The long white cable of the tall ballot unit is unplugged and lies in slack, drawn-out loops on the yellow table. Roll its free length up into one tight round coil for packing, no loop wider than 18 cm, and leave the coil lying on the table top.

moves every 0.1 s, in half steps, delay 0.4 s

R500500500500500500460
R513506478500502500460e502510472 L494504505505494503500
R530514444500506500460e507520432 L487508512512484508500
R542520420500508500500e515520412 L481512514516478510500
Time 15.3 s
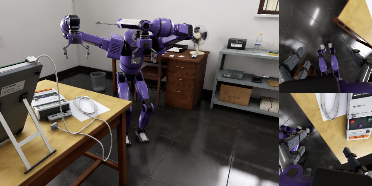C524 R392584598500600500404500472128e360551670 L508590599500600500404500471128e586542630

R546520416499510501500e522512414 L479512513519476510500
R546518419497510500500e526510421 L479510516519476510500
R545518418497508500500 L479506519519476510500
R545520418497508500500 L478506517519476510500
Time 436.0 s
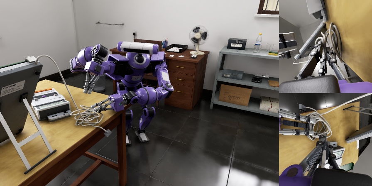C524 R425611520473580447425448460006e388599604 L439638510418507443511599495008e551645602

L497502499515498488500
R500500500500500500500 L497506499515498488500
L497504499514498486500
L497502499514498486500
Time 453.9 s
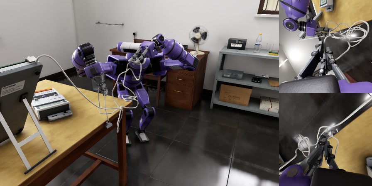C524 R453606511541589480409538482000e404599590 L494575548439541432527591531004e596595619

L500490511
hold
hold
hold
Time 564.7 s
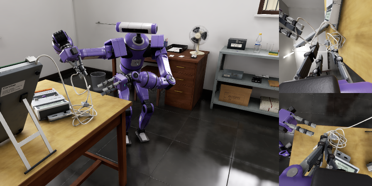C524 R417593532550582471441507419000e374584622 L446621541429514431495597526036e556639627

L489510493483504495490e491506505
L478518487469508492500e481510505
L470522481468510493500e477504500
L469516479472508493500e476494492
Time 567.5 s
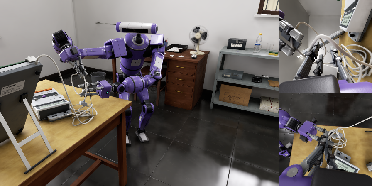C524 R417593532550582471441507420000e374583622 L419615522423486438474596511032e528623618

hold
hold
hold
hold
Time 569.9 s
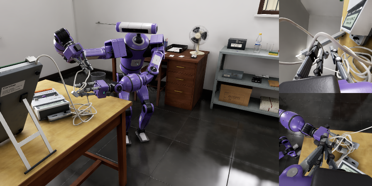C524 R423589540558578478447516417000e374586623 L415614519423486438472595514032e523617616

R460514483506516500500
R457518488509518497500
R454520491512520493500
R452520492516522490500
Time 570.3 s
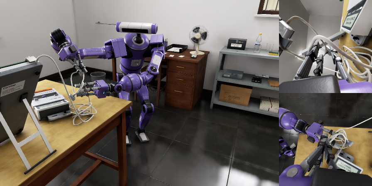C524 R415590535554580475442513420000e374584623 L415614519423487438472595514032e523617616

R452522492516524490500
R455522493514522493500
R473514495509514497500
hold
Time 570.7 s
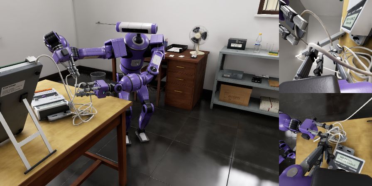C524 R405594532553581474432522430000e374583623 L415614519423487438472595514032e523617616

R500498500
hold
R500500500500500500500
R500500500
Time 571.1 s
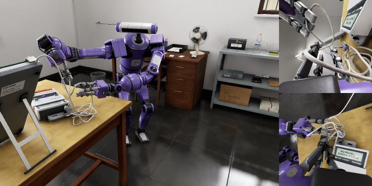C524 R398598531554580474425532442000e374584623 L415614519423487438472595514032e523617616

hold
hold
hold
hold
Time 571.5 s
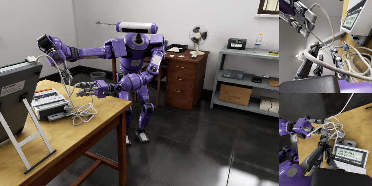C524 R398598531554580474425532442000e374584623 L415614519423487438472595514032e523617616

hold
L504504494493498492500
L507508491488498485500
L512508493487498483500
L517506500488498485500
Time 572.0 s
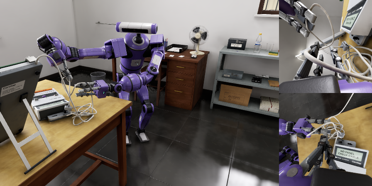C524 R398598531554580474425532442000e374584623 L415614519423487438472595514032e523617616

L526504507493498488500
L535504515497498491500
L542500521499498492500
L545498524500498494500
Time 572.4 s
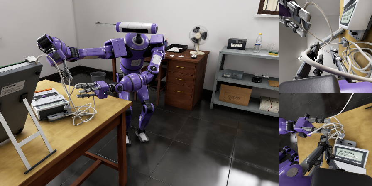C524 R398598531554580474425532442000e374584623 L416615518422489438481598507032e524616616

L545496528500500494500e547544519
L545498530502498493500e547536517
L548498531504498492500e546536519
L546498532503498490500e542532521
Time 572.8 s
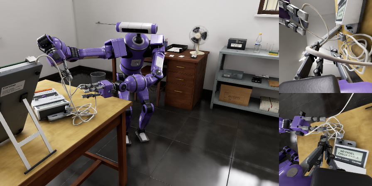C524 R398598531554580474425532442000e374584623 L424616521423494437489599503032e532624618

L547498534503498490500e543526518
L545496537503498490500
L545500537504498488500
L545500535504498488500
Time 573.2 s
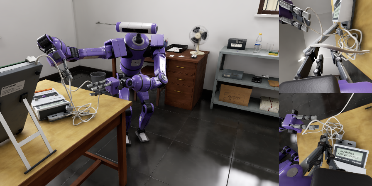C524 R398598531554580474425532442000e374584623 L434615528424499435495600505032e542634623

L545498535505498490500
L542498534505498490500e543500508
L525498521
hold
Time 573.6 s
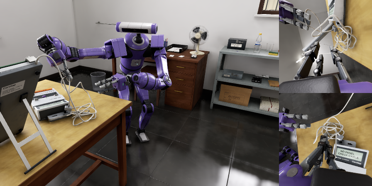C524 R398598531554580474425532442000e374584623 L444615536426507434503600507032e551640627

hold
hold
hold
hold
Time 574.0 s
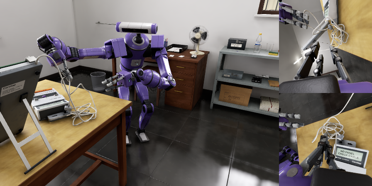C524 R398598531554580474425532442000e374584623 L453614542428514432510599510032e559641630

hold
hold
R514496508
R526492518500502500500
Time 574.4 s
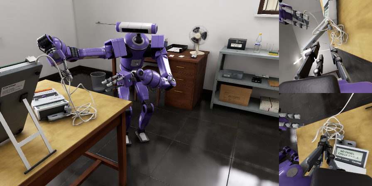C524 R398598531554580474425532442000e374584623 L453614542427514433510599510032e559641630

R528494524
R524496525500502500500
R519500529500504500500
R515502535
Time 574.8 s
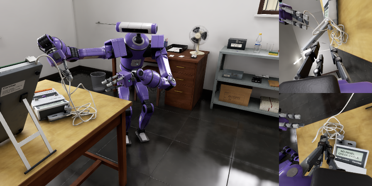C524 R399597531554580474425532442000e374584623 L453614542427514433510599510032e559641629

R511504541501502497500
R509508541502504499500
R506512540502504499500
R504514535502502499500
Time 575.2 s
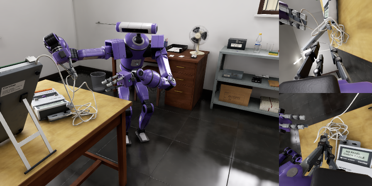C524 R404597537552580472423531444000e371588628 L453614542427514433510599510032e559641629

R503520526501502497500
R502526518
R500532511503500497500
R500534506
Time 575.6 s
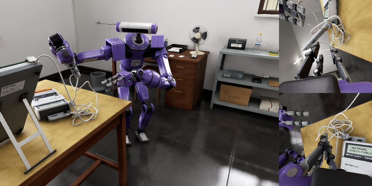C524 R406598546552580471421531447000e368597633 L453614542427514433510599510032e559641629

R500536504503502497500e497518514
R497536503503502497500
R494536502504500494500
R494538502504500494500
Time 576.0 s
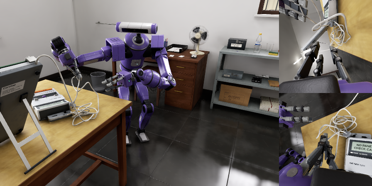C524 R406604550553580470421533448000e367604636 L453614542427514433510599510032e559641629

R494540500504500494500
R494538500504500494500
R497522497
R499508498
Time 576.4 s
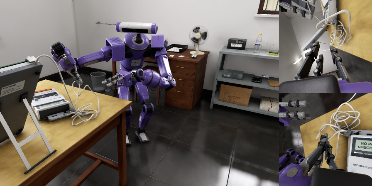C524 R406612551555579472422537450000e367608639 L453614542427514433510599510032e559641629

hold
hold
hold
R501480502 L515498505501500497500
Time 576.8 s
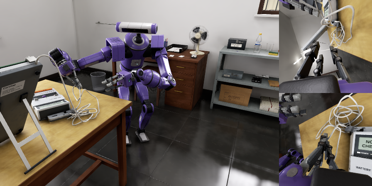C524 R404619551558577474423541451000e367613640 L453614542427514433510599510032e559641629

R502460506 L529492510502502495500
R505450507499500503500 L536490512505502496500
R507454506 L536490512505502496500
R507458506499500503500 L534490511502502495500e540480500
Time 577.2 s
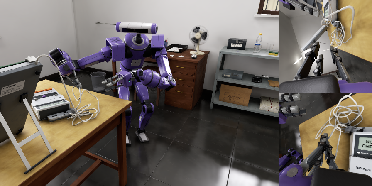C524 R404619551558577474423541451000e367613640 L453614542427514433510599510032e559641629

R510466509497500503500 L534490511502502495500
R518476515497498503500 L535490513505502496500
R525486516499496503500 L535490513505502496500
R532494518 L534490511503502497500
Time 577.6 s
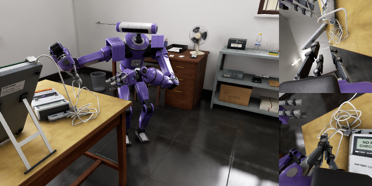C524 R405609552557578473423540451000e367608639 L460613545427518434513598513032e566639630

R535500519500496500500 L531492510503502497500
R535504521500496500500 L520494508503502497500
R535504521499496503500
R530506519499496503500
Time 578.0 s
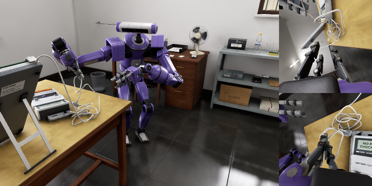C524 R409604555556578472422537449000e366606639 L467611548427522435516597515032e574635631

R527508516500496500500
R516506509
hold
hold
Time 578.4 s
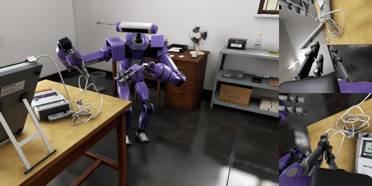C524 R417604559555579473423536447000e366608640 L472609549427525437518597517032e578633631

R500500500
hold
hold
hold
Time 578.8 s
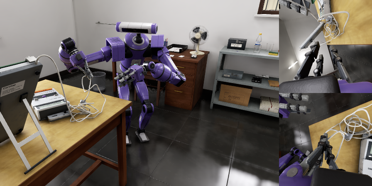C524 R420605561555579474424535446000e366609640 L472609549427525437518597517032e578633631

hold
hold
hold
hold
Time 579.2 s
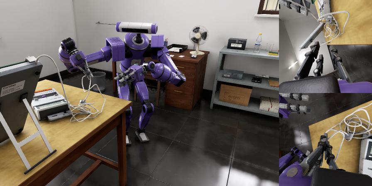C524 R420606561555579474424536446000e367609640 L472609549427525437518597517032e578633631

R502490493
R503478486
R503472484498500501500
R501472487
R501470491
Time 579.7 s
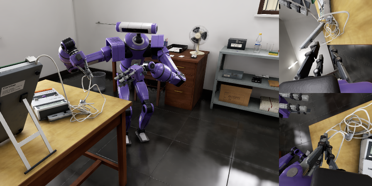C524 R420606561555579474424536446000e367609640 L472609549427525437518597517032e578633631

R502466495
R501466502 L500500500
R501470508
R502482516
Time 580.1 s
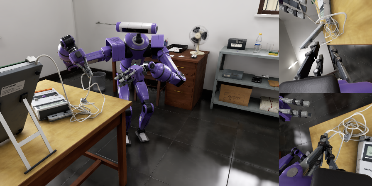C524 R421600558555579474424535445000e367604637 L472609549427525437518597517032e578633631

R500492523
R501498532
R502504535e492514520
R502506535e487504528 Le506494498
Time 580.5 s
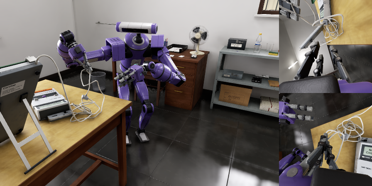C524 R421593559555579474424535445000e367599636 L472609549427525437518597517032e578633631

R500506536e489506528
R500504536e489504528
R502506533e488498530
R501504521
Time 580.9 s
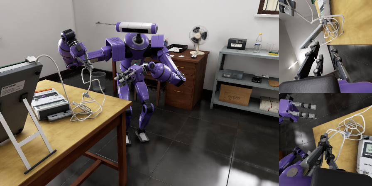C524 R421593565555579473424535445000e366602638 L472609549427525437518597517032e578633631

R501500508
hold
hold
hold
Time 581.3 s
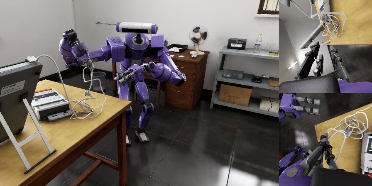C524 R421594573555579473424535445000e363603645 L472609549427525437518597517032e579632631

hold
hold
hold
hold
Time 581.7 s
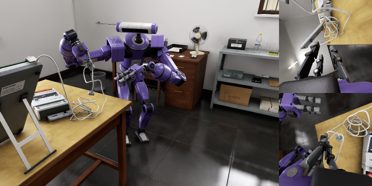C524 R422594574555579473424535445000e363603646 L472609549427525437518597517032e579632631

hold
hold
hold
hold
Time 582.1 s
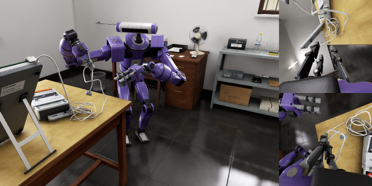C524 R422594574555579474424535445000e363603646 L472609549427525437518597517032e579632631

hold
hold
hold
hold
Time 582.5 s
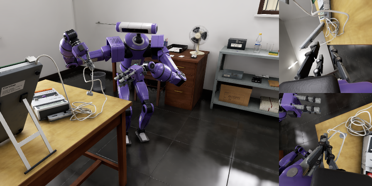C524 R422594574555579474424535445000e363603646 L472609549427525437518597517032e579632631

hold
hold
hold
hold
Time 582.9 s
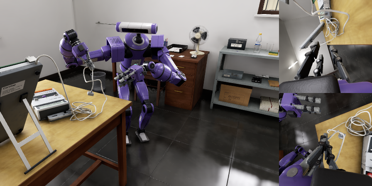C524 R422594574555579474424535445000e363603646 L472609549427525437518597517032e579632631

hold
hold
hold
hold
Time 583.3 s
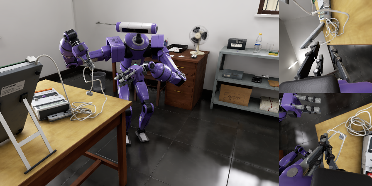C524 R422594574555579474424535445000e363603646 L472609549427525437518597517032e579632631

hold
hold
hold
hold
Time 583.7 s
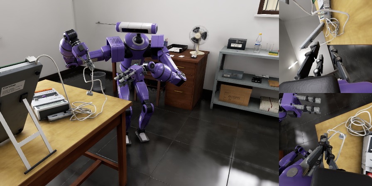C524 R422594574555579474424535445000e363603646 L472609549427525437518597517032e579632631

hold
hold
hold
hold
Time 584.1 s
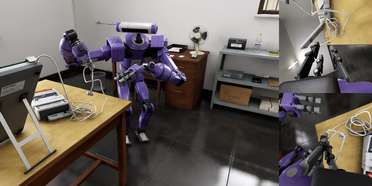C524 R422594574555579474424535445000e363603646 L472609549427525437518597517032e579632631

hold
R500502500
R500518500500498500500
R497534499
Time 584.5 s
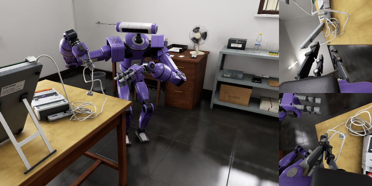C524 R422594574555579474424535445000e363603646 L472609549427525437518597517032e579632631

R497542497500498500500
R497542499
R497542499500498500500
R497542499
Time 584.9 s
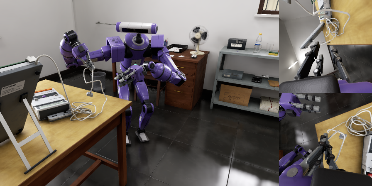C524 R422597574555579474424535445000e363604646 L472609549427525437518597517032e579632631

R497542499500498500500
R499542498
R499540496499498498500
R497538497499498496500
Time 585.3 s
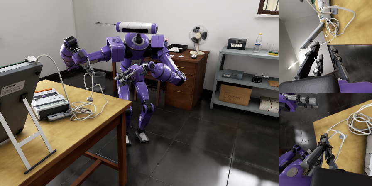C524 R421606573556579475425535444000e363610649 L472609549427525437518597517032e579632631

R497538497496498495500
R499538498496500495500
R499538498499500496500
R499538496499500496500
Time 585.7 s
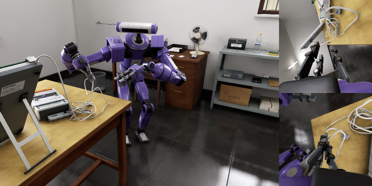C524 R421615573557578475426536442000e364615652 L472609549427525437518597517032e579632631

R497538497496500495500
R497536497496500495500
R499522498
hold
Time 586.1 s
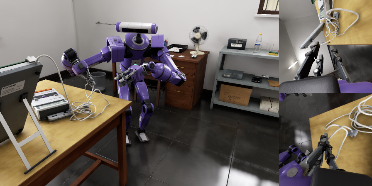C524 R420623572560576474428537441000e365622656 L472609549427525437518597517032e579632631

hold
hold
hold
R508496499504510500500 L507500485500502500500
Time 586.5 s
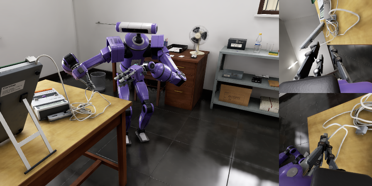C524 R420629571562573472429538441000e367628659 L472609549427525437518597517032e579632631

R517492500509520501500 L513498472
R522492501510526503500 L517496466500502500500
R521492499509526501500 L516496469
R521492499509526501500 L516498469500502500500
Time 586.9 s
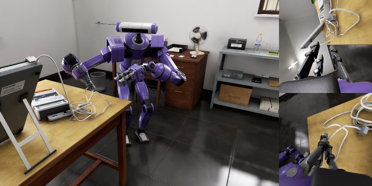C524 R420629571562573472428538441000e367628659 L472609549427525437518597517032e579632631

R521492499509526501500 L515498467
R521492499509526501500 L515496467500502500500e507476491
R519492499509526501500 L516496469
R519492499509526501500 L516496469498502501500
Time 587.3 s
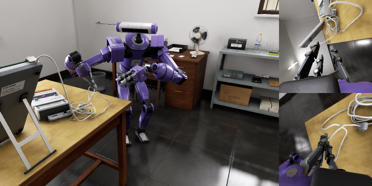C524 R425627571555576466418541459000e365625659 L475609542426525438519597517032e580628629

R520494497509526501500 L515498467
R519494495508526499500 L515498467500502500500
R518496491508528497500 L515496467
R517496489508530497500 L516496469500502500500
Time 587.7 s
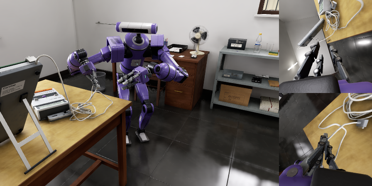C524 R429626571546580461411541479000e364621658 L479608534425525439519597516032e581624627

R519496489506530498500 L516498469500502500500
R519496487506530498500 L515498467500502500500
R519496487506530498500 L514498469500502500500
R517498487506530498500 L510500481
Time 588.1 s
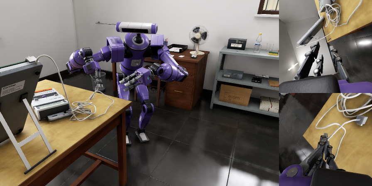C524 R433625570538582457410543501000e363616654 L482607527423524441519597515032e580621625

R517498489505530496500
R517496489507530495500
R515496488505530496500
R512500487505530496500
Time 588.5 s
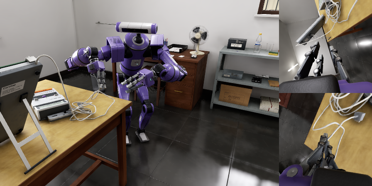C524 R437624567528583453413543524000e363609648 L486607520422524442519597515032e578619623

R512500487505530496500
R510500486503530497500
R508500486502530495500
R508502486502530495500
